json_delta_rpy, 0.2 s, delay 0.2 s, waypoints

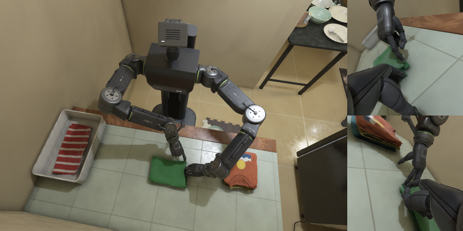R 456 115 897, 0 0 -100, 80 60 0, 0, tips 28 66 79, 24 92 101, 4 34 54, -9 31 50, -19 31 46. L 528 226 878, 0 8 -100, 4 100 8, 81, tips 13 8 104, 18 -87 105, 3 -87 105, -11 -87 102, -24 -86 87. Base. Camera 760 122 1909, -46 -7 -89, -18 98 2

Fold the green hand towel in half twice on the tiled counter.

{"right": {"position": {"x": 3.3, "y": 1.3, "z": -10.5}, "rotation": {"roll": 0.1, "pitch": 0.0, "yaw": 0.3}, "thumb": {"thumb_x": -0.5, "thumb_y": 0.5, "thumb_z": 0.3}, "index": {"index_x": -0.1, "index_y": -0.2, "index_z": 0.1}, "middle": {"middle_x": 0.1, "middle_y": 0.0, "middle_z": 0.8}, "ring": {"ring_x": 0.0, "ring_y": 0.1, "ring_z": -0.1}, "little": {"little_x": 0.1, "little_y": 0.0, "little_z": -0.1}}, "left": {"position": {"x": 0.1, "y": 0.5, "z": -1.1}, "rotation": {"roll": 0.5, "pitch": 0.1, "yaw": 0.0}, "thumb": {"thumb_x": 0.0, "thumb_y": 0.1, "thumb_z": 0.4}, "index": {"index_x": 0.0, "index_y": 0.7, "index_z": 0.1}, "middle": {"middle_x": 0.7, "middle_y": 0.2, "middle_z": -0.2}, "ring": {"ring_x": 0.0, "ring_y": -0.1, "ring_z": 0.0}, "little": {"little_x": 0.5, "little_y": 0.0, "little_z": -0.1}}, "base": {"forward": -0.2, "left": 0.1, "turn_left": 0.0}}
